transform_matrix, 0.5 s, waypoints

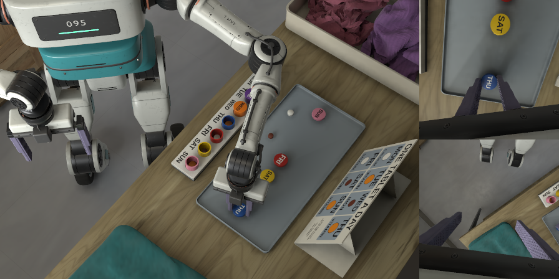R 465 -57 282, 0 0 -100, 0 100 0, 128. L 549 360 25, 0 0 -100, 43 90 0, 37. Base. Camera 1179 257 1562, -48 3 -88, 11 99 -3
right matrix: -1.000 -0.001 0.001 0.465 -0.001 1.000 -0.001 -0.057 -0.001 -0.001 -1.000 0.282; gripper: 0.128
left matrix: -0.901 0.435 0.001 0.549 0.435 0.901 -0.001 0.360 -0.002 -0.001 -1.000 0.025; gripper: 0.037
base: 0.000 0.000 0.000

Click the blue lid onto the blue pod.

left matrix: -0.900 0.435 0.002 0.513 0.435 0.900 -0.002 0.359 -0.003 -0.001 -1.000 0.053; gripper: 0.000
